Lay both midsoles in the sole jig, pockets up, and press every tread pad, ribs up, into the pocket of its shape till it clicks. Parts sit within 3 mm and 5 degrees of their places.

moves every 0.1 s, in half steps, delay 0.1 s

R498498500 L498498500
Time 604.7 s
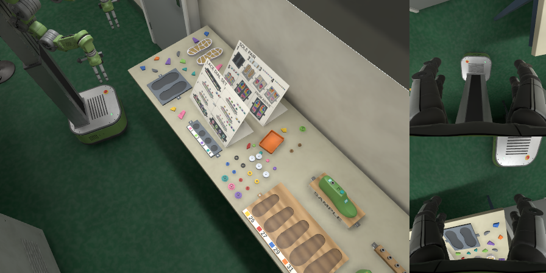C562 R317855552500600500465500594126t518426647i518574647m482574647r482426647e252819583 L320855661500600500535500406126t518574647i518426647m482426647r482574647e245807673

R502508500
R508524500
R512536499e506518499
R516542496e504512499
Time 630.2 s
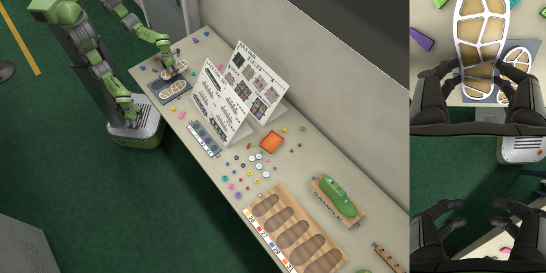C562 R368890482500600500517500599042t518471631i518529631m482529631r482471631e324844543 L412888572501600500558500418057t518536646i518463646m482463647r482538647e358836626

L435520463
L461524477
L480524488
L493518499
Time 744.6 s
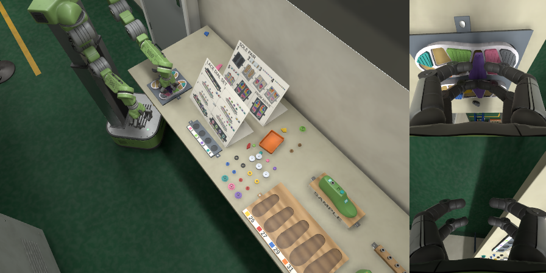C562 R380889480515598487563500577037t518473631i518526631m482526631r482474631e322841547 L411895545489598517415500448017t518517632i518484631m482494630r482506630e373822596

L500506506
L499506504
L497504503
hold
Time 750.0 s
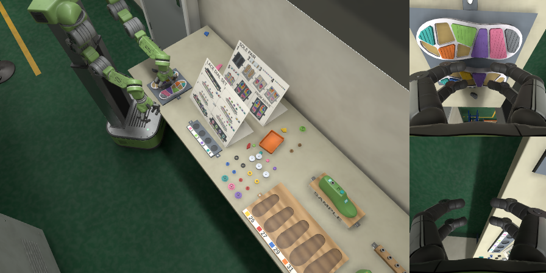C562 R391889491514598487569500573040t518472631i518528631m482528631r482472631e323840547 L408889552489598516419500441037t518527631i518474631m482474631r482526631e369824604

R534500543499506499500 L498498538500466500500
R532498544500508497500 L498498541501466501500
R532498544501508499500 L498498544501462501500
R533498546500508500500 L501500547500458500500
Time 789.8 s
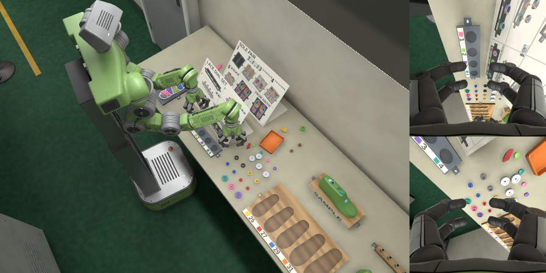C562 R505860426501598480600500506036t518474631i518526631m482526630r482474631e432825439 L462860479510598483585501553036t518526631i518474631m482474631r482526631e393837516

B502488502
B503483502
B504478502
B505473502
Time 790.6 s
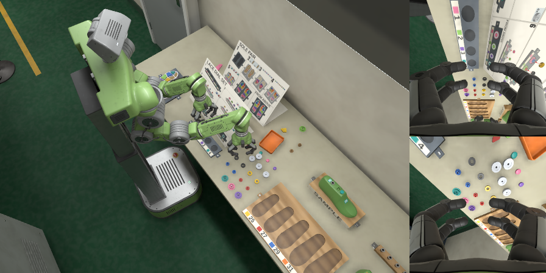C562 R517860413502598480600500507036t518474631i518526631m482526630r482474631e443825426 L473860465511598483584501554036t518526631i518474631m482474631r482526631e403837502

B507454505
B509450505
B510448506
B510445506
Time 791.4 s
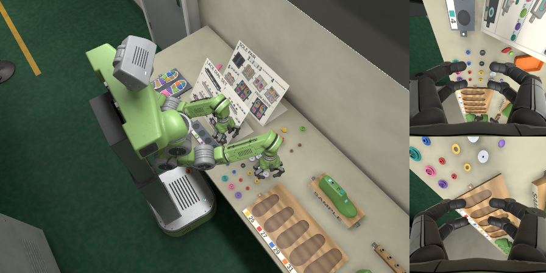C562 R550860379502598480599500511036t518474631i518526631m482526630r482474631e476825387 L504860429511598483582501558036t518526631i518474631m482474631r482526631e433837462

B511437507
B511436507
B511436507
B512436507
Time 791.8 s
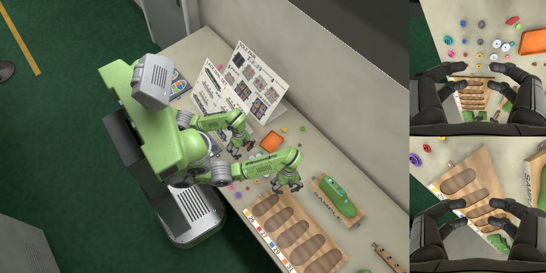C562 R566860362503598480599500513036t518474631i518526631m482526630r482474631e490825372 L519860412511598483581501559036t518526631i518474631m482474631r482526631e446837446

B511437507
B511438507
B511440507
B510442506
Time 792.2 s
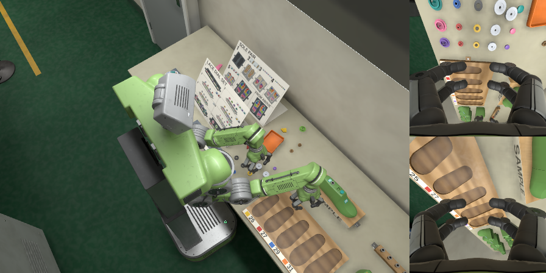C562 R585860344503598481599500515036t518474631i518526631m482526630r482474631e509825353 L537860393512598484579501561036t518526631i518474631m482474631r482526631e463837426

B509444506
B509446506
B509449506
B509452505
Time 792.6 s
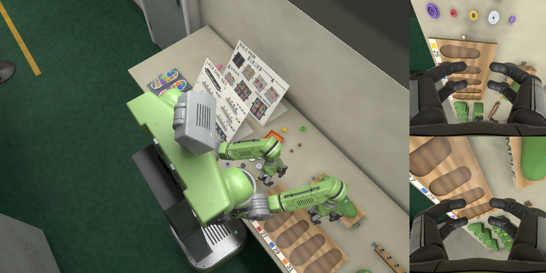C562 R602860329503598481599500517036t518474631i518526631m482526630r482474631e526825335 L553860377512598484578501562036t518526631i518474631m482474631r482526631e479837408

B508455505
B507460505
B506464504
B506467503
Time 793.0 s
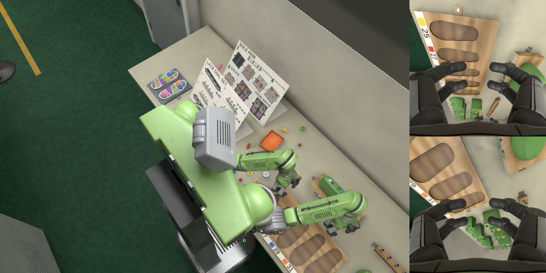C562 R616860317503598481598500518036t518474631i518526631m482526630r482474631e540825322 L566860364512598484577501563036t518526631i518474631m482474631r482526631e492837393

B505471503
B504476503
B503481502
B503486502
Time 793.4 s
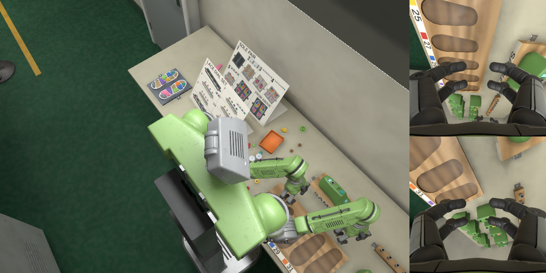C562 R624860309504598481598500519036t518474631i518526631m482526630r482474631e549825313 L574860356512598484577501564036t518526631i518474631m482474631r482526631e500837384

B502491501
B501496500
hold
hold
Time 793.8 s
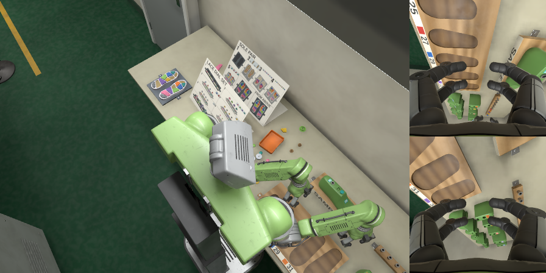C562 R626860308504598481598500519036t518474631i518526631m482526630r482474631e552825310 L576860354512598484577501564036t518526631i518474631m482474631r482526631e503837381

hold
hold
hold
hold
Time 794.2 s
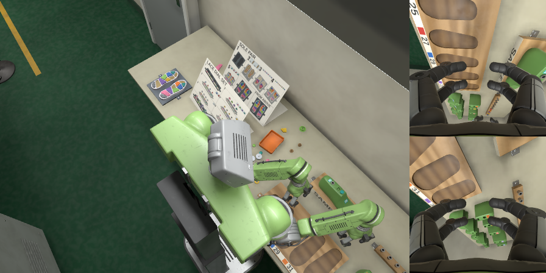C562 R626860308504598481598500519036t518474631i518526631m482526630r482474631e552825310 L576860355513598484577501564036t518526631i518474631m482474631r482526631e503837381

hold
hold
hold
R496504500e502506500 L496506500e502506500
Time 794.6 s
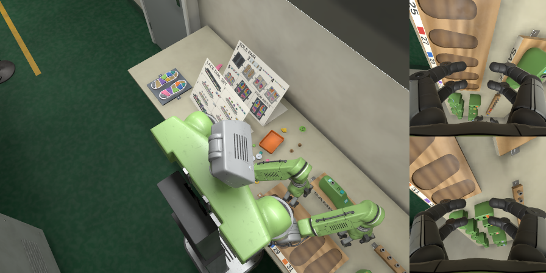C562 R626860308504598481598500519036t518474631i518526631m482526630r482474631e552825310 L576860354513598484577501564036t518526631i518474631m482474631r482526631e503837381

R498520500e502522500 L498520500e502520500
R498536500e502536500 L498536500e502536500
R498546500e500546500 L498546500e500546500
R498546500e500548500 L498546502e500548500
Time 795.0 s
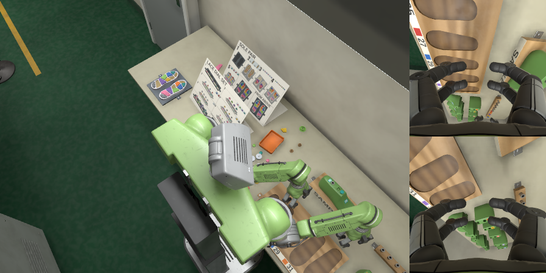C562 R626867308504598481598500519036t518474631i518526631m482526630r482474631e552832310 L576867354512598484577501564036t518526631i518474631m482474631r482526631e503844381

R496540500e502544500 L498540502e502544500
R496528500e502532500 L498528500e502532500
hold
L496500500
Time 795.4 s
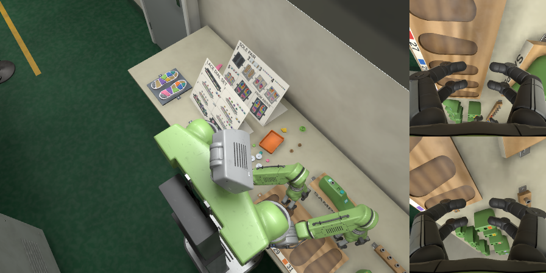C562 R626874307504598481598500519036t518474631i518526631m482526630r482474631e552839310 L576874354513598484577501564036t518526631i518474631m482474631r482526631e503850381

hold
hold
hold
R498498502 E503501
E521508
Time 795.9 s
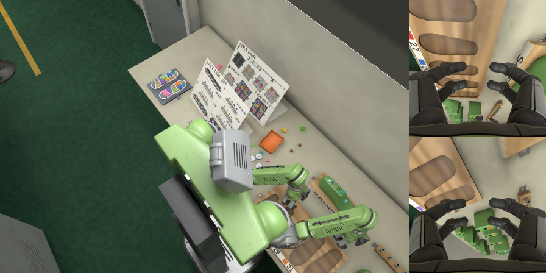C562 R626874307504598481598500519036t518474631i518526631m482526630r482474631e552839310 L576874354513598484577501564036t518526631i518474631m482474631r482526631e503850381

E552519
E584531
E605539
E607539
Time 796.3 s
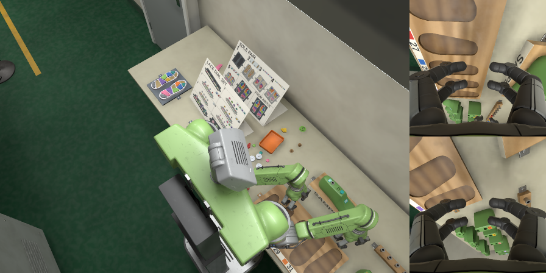C562 R626873308504598481598500519036t518474631i518526631m482526630r482474631e552839310 L576874354513598484577501564036t518526631i518474631m482474631r482526631e503850381

E588532
E555520
hold
hold
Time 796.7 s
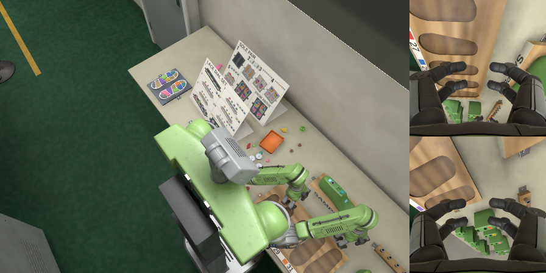C562 R626873308504598481598500519036t518474631i518526631m482526630r482474631e552839310 L576874354513598484577501564036t518526631i518474631m482474631r482526631e503850381

hold
hold
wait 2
L498500513500494500500t500503500i500497500m500497500r500503500
Re500502500 L500502532501486498500t500506500i500494500m500494500r500507500e490498510
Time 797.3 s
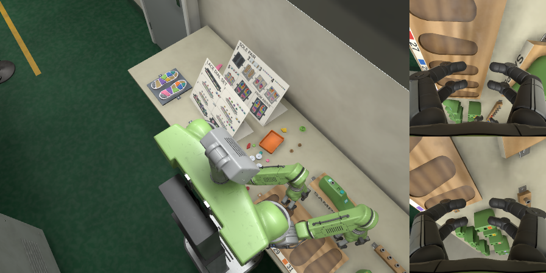C562 R626873308504598481598500519036t518474631i518526631m482526630r482474631e552839310 L576874355513598484576501565036t518526631i518474631m482474631r482526631e503850381

L504508561501472498500m500494500
L508512591500458500500
L510518616500446500500
L510522630500440500500
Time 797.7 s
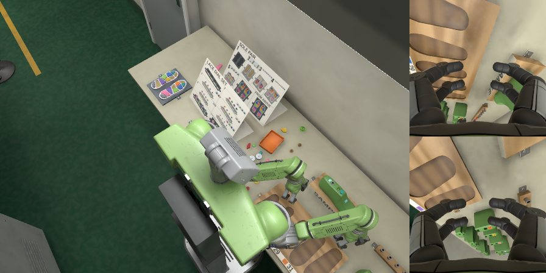C562 R626873308504598481598500519036t518474631i518526631m482526630r482474631e552839310 L578876370516598488558500581048t518532631i518468631m482468631r482532631e501853387

L509526639502436501500
L509526642502434501500
L508528641503436499500
L508528641503436499500
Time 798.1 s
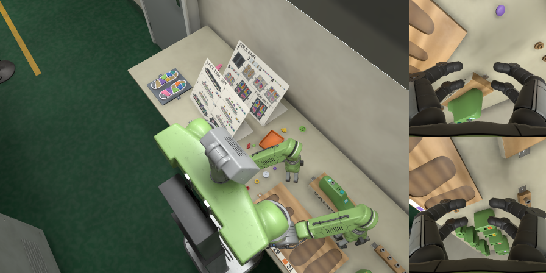C562 R626873308504598481598500519036t518474631i518526631m482526630r482474631e552839310 L581881400519598496514501599048t518532631i518468631m482468631r482533631e502857394

L508528641503434499500
L505524642503434499500
L503520640503436499500
L502516639503436499500
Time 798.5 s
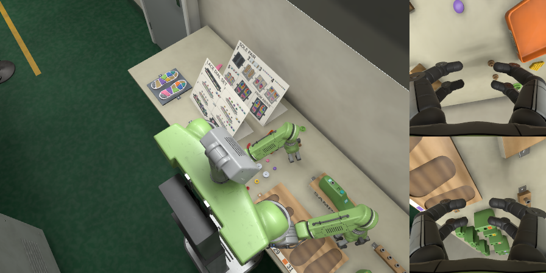C562 R626873308504598481598500519036t518474631i518526631m482526630r482474631e552839310 L582888431519598506467501594048t518532631i518468631m482468631r482533631e507859403

L501512636503436499500
L500510631503438499500
L498514613501446498500
L498518588501458498500
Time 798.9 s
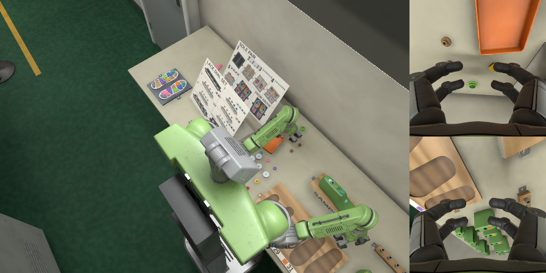C562 R626873308504598481598500519036t518474631i518526631m482526630r482474631e552839310 L583890457514598513432500573048t518532631i518468631m482468631r482533631e512856411

L498522557503474499500
L498524528503486499500
L500520507
L500512500
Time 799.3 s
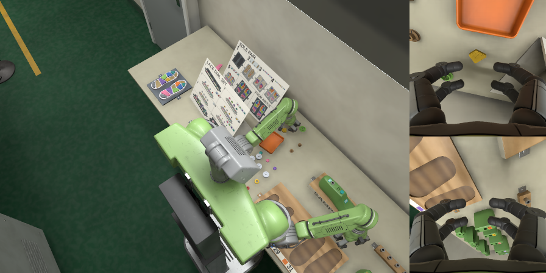C562 R626873308504598481598500519036t518474631i518526631m482526630r482474631e552839310 L582896471511598516417500556048t518532631i518468631m482468631r482533631e514855417

hold
hold
hold
hold
hold
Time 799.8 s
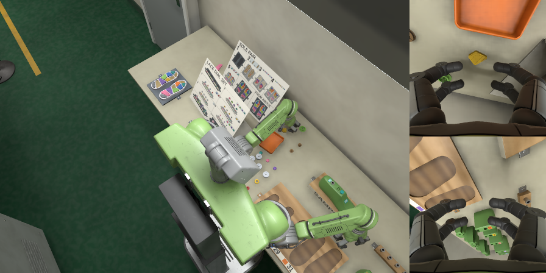C562 R626873308504598481598500519036t518474631i518526631m482526630r482474631e552839310 L583897471511598517417500556048t518532631i518468631m482468631r482533631e514855417

hold
hold
L498498499
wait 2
L497510498500504500500t500495500i500505500m500505500r500494500
L497522498500508500500
L496528499500506500500i500505500m500505500
L496524499500504500500t500495500i500505500m500505500r500495500
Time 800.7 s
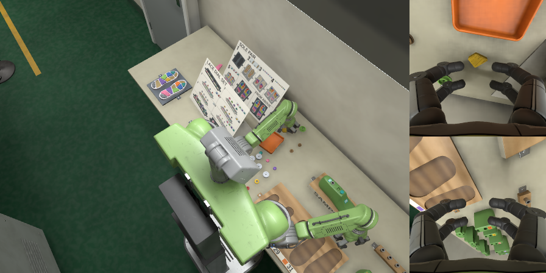C562 R626873308504598481598500519036t518474631i518526631m482526630r482474631e552839310 L582900470512598516419500558041t518529631i518471631m482471631r482529631e514856417

L496516499t500495500i500505500m500505500r500495500
L497508498i500505500m500505500r500495500
Li500505500m500505500r500495500
L498500499t500503500i500501500m500505500r500495500
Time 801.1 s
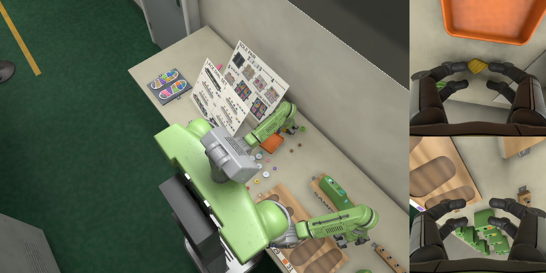C562 R626873308504598481598500519036t518474631i518526631m482526630r482474631e552839310 L582904470512598516420500560031t518523631i518477631m482477631r482523631e513857416

Lm500505500r500495500
Lm500505500r500495500
Li500499500m500505500r500495500
Lm500505500r500495500
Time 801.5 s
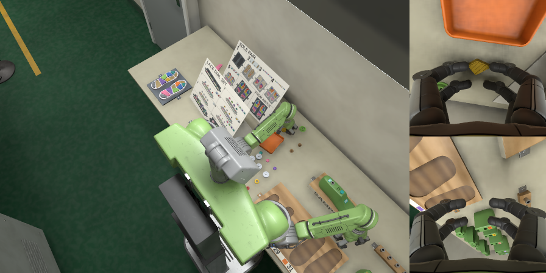C562 R626873308504598481598500519036t518474631i518526631m482526630r482474631e552839310 L582904470512598516420500560032t518526631i518478631m482482631r482517631e513857416

Lm500505500r500495500
Lm500505500r500495500
Lm500505500r500495500
Lm500505500r500495500
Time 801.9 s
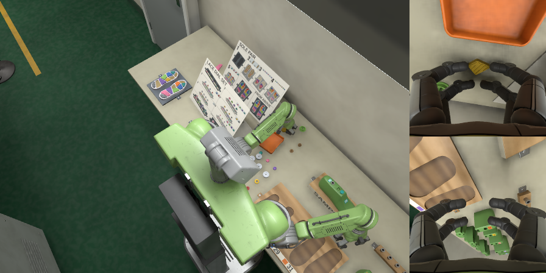C562 R626873308504598481598500519036t518474631i518526631m482526630r482474631e552839310 L582904470512598516420500560033t518526631i518477631m482488631r482511631e513857416

Lm500505500r500495500
Lt500494499i500502499m500501499r500499499
Lt500492498i500506498m500503498r500497498
Lt500493500i500502500m500503500r500497500
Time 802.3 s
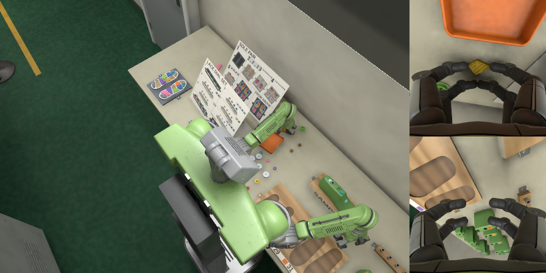C562 R626873308504598481598500519036t518474631i518526631m482526630r482474631e552839310 L582904470512598516420500560032t518525631i518477631m482493631r482507631e513857416

Lt500496499i500503499m500502499r500498499
Lt500495498i500505498m500504498r500497498
L498498499
L498490499
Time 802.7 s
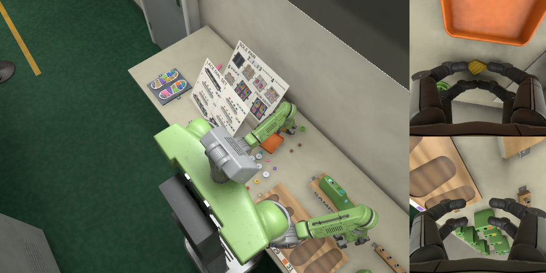C562 R626873308504598481598500519036t518474631i518526631m482526630r482474631e552839310 L582904470512598516420500560030t518522631i518476631m482494630r482506630e513857416

L498478499m500503498
L499460487
L499444473
L503442446
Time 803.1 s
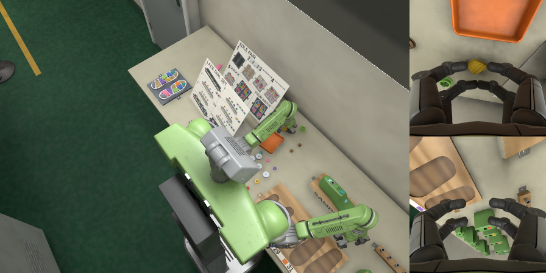C562 R626873308504598481598500519036t518474631i518526631m482526630r482474631e552839310 L582898469512598516420500560030t518522631i518476631m482494630r482506630e513856416

L502450419
L488468397
L466484387
L437496394
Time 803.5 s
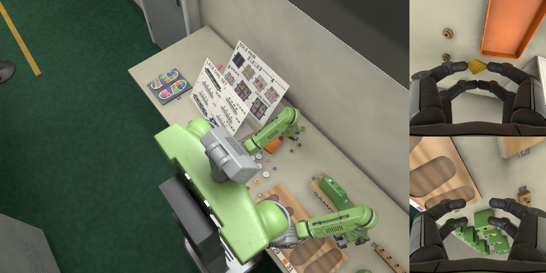C562 R626873308504598481598500519036t518474631i518526631m482526630r482474631e552839310 L581889451512598517420500560030t518522631i518476631m482494630r482506630e511857409

L412500408
L395500423
L388502430
L387502435
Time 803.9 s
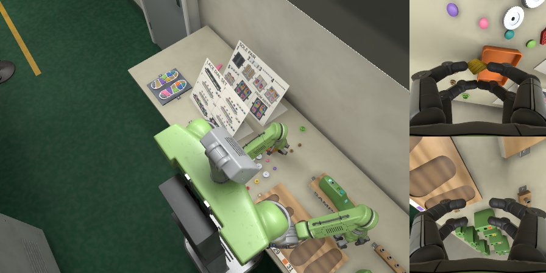C562 R626873308504598481598500519036t518474631i518526631m482526630r482474631e552839310 L562888432513598517420500560030t518522631i518476631m482494630r482506630e494863397

L391502440
L398502447
L412502455
L437502469
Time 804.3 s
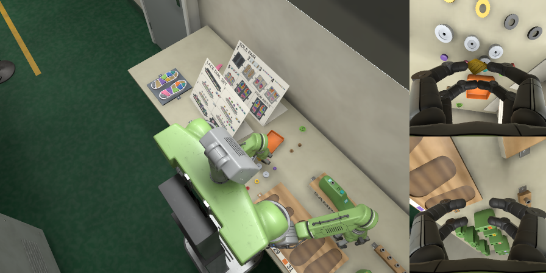C562 R626873308504598481598500519036t518474631i518526631m482526630r482474631e552839310 L538888418513598516420500560029t518522631i518476631m482494630r482506630e466864386

L462502481
L481500492
L494500498
hold
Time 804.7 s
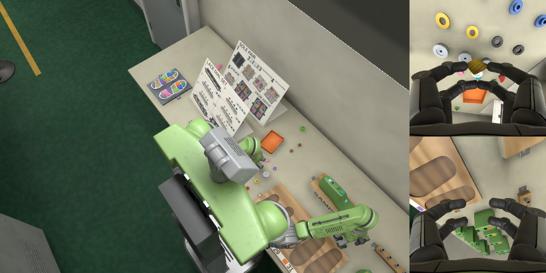C562 R626873308504598481598500519036t518474631i518526631m482526630r482474631e552839310 L533888416512598516420500560029t518522631i518476631m482494630r482506630e461864385

Le488480497
hold
Le486480495
L496502499
hold
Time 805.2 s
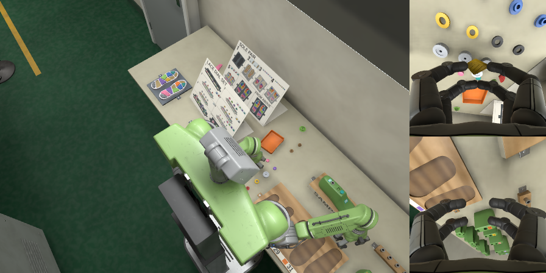C562 R626873308504598481598500519036t518474631i518526631m482526630r482474631e552839310 L533889416512598516420500560029t518522631i518476631m482494630r482506630e462864385

hold
hold
B499503501
B495512504
L497500501 B490524507
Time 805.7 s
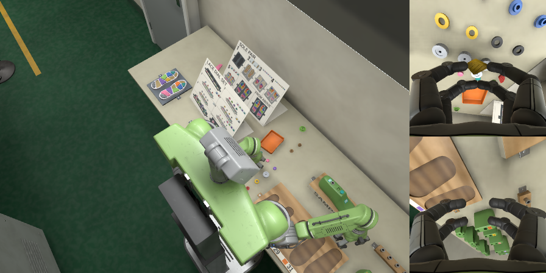C562 R626874308504598481598500519036t518474631i518526631m482526630r482474631e552839311 L533889416512598516420500560029t518522631i518476631m482494630r482506630e461864385

B485536511
B481546514
B478554517
B476558518
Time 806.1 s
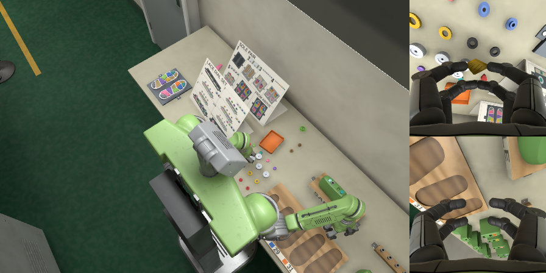C562 R615874320504598481597500522036t518474631i518526631m482526630r482474631e540839321 L518889425511598517418499557029t518522631i518476631m482494630r482506630e446864392

B476557518
B478554517
B480549515
B483541513
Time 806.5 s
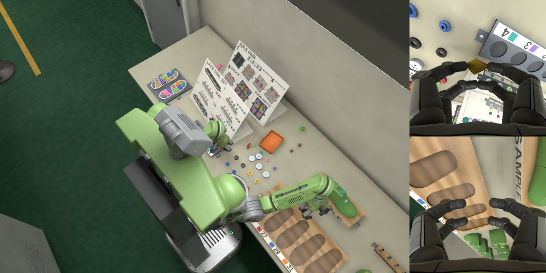C562 R592873342506598481596500528036t518474631i518526631m482526630r482474631e519839338 L490889442511598517415500553029t518522631i518476631m482494630r482506630e421864405

B487531510
B493519506
hold
hold
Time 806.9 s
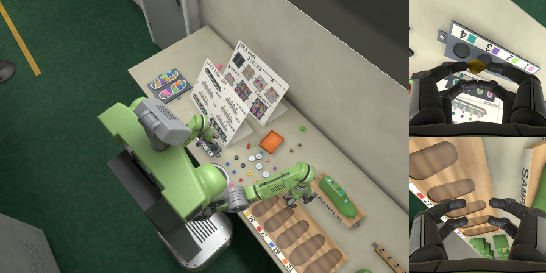C562 R578873354507598481595500531036t518474631i518526631m482526630r482474631e506839348 L473889451510598517413501550029t518522631i518476631m482494630r482506630e407864411

hold
hold
hold
hold
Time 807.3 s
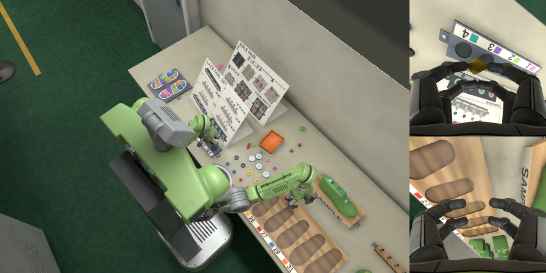C562 R580874353506598481595500530036t518474631i518526631m482526630r482474631e506839348 L475889450509598517413499550029t518522631i518476631m482494630r482506630e407864411

R488496511500494500500t500501500i500499500m500499500r500501500
R486502522500486500500
R480510544500472500500
R469514566500458500500
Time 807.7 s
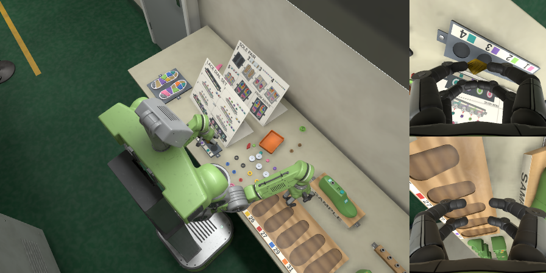C562 R577874357508598482593500538035t518475631i518526631m482525630r482475631e503840348 L474889450510598517413500550029t518522631i518476631m482494630r482506630e407864411

R455516588500444500500
R448520603500436500500
R444524610500432500500e468518506
R443526612502432501500
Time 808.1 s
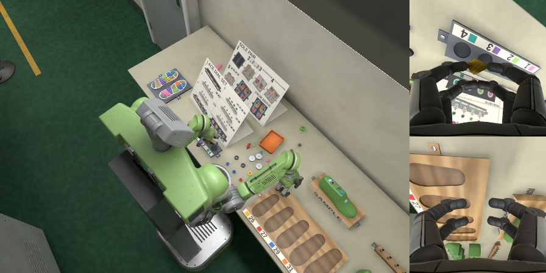C562 R569878377515598486569500573034t518475631i518525631m482525630r482475631e496845350 L474889450510598517413500550029t518522631i518476631m482494630r482506630e407864411

R441528613502432501500
R443530615503430500500
R440528615502430501500
R437524615502430501500
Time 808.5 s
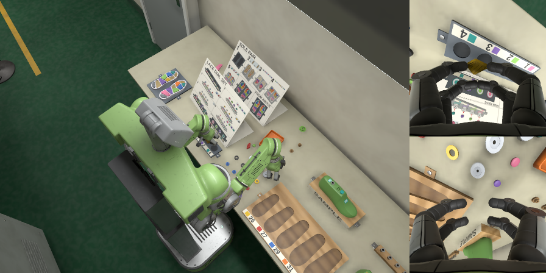C562 R558883399520598493530500595034t518475631i518525631m482525630r482475631e494849352 L474889450510598517413500550029t518522631i518476631m482494630r482506630e407864411

R436520616502432501500
R433518617502432501500
R434514612502432501500
R438512605504436501500e503512548
